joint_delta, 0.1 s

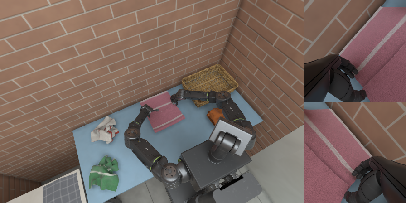R joints 70 25 -95 67 58 -51 47, 619 -122 48, -19 -2 -98, 97 14 -19, 38, tips 12 16 104, 18 66 106, 3 67 106, -10 63 102, -23 64 92. L joints 78 24 -109 67 65 -45 52, 620 123 49, -19 3 -98, -97 13 19, 37, tips 13 -16 104, 17 -66 106, 3 -65 105, -10 -63 102, -23 -65 92. Torso joints 780. Base. Camera -35 286 1328, 50 -16 -85, -42 -91 -7

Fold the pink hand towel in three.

R513523484547406546587497t500500500i500497500m500495500l500500500 L508522500544382534597498t500500500i500504500m500502500l500500500 T498 B500500500
